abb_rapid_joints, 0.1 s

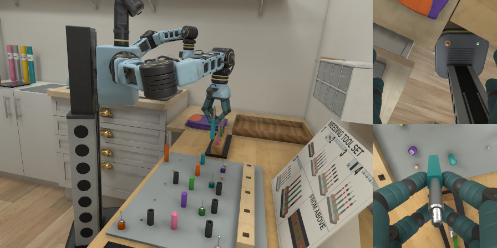R joints 92 77 -80 120 96 -100 -96, 396 -312 206, 0 0 -100, -77 64 0, 9, tips 19 -13 131, 19 13 131, -19 7 128, -19 -6 128. L joints 131 59 -107 115 -63 98 -35, 393 224 299, 0 0 -100, 0 -100 0, 112, tips 19 66 131, 19 -66 131, -19 -66 131, -19 66 131. Torso joints 625. Base. Camera 84 -1197 466, 21 93 -29, 98 -20 6
T_ROB_R: MoveAbsJ [92.1,77.0,-80.1,120.2,96.4,-100.3,-96.4], vmax, fine, tool0;
T_ROB_R: g_MoveTo 9.0;
T_ROB_R: Set_thumb [18.6,-12.7,130.5];
T_ROB_R: Set_index [18.6,12.5,131.0];
T_ROB_R: Set_middle [-18.6,6.8,128.4];
T_ROB_R: Set_ring [-18.6,-5.8,128.2];
T_ROB_L: MoveAbsJ [131.2,58.6,-107.2,115.4,-63.4,98.0,-34.6], vmax, fine, tool0;
T_ROB_L: g_MoveTo 111.7;
T_ROB_L: Set_thumb [18.6,66.1,131.0];
T_ROB_L: Set_index [18.6,-66.1,131.0];
T_ROB_L: Set_middle [-18.6,-66.1,131.0];
T_ROB_L: Set_ring [-18.6,66.1,131.0];
Set_torso [624.5];
Set_base [0.0,0.0,0.0];

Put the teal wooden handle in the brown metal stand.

T_ROB_R: MoveAbsJ [95.5,60.2,-81.0,112.7,97.6,-101.4,-91.7], vmax, fine, tool0;
T_ROB_R: g_MoveTo 0.0;
T_ROB_R: Set_thumb [18.6,-4.7,127.5];
T_ROB_R: Set_index [18.6,-0.5,125.0];
T_ROB_R: Set_middle [-18.6,1.8,125.5];
T_ROB_R: Set_ring [-18.6,-0.9,125.3];
T_ROB_L: MoveAbsJ [131.2,58.7,-107.1,115.4,-63.3,98.0,-34.6], vmax, fine, tool0;
Set_base [-0.1,0.0,0.0];
